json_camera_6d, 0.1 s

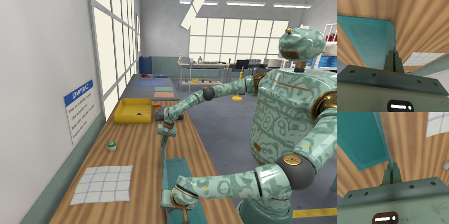R -31 199 1113, -23 92 33, -97 -18 -15, 3. L 9 367 696, -23 64 73, -97 -18 -15, 4. Base. Camera 1518, 2 -93 -36
{"right": {"position": [-0.031, 0.199, 1.113], "rotation": [0.081, 0.354, -0.932, -0.971, -0.184, -0.154], "gripper": 0.003}, "left": {"position": [0.009, 0.367, 0.696], "rotation": [-0.032, 0.747, -0.664, -0.973, -0.177, -0.152], "gripper": 0.004}, "base": [0.000, 0.000, 0.000]}

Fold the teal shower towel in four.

{"right": {"position": [-0.039, 0.209, 1.115], "rotation": [0.081, 0.356, -0.931, -0.962, -0.217, -0.166], "gripper": 0.000}, "left": {"position": [0.000, 0.376, 0.699], "rotation": [-0.049, 0.743, -0.668, -0.965, -0.208, -0.161], "gripper": 0.002}, "base": [0.000, 0.000, 0.000]}
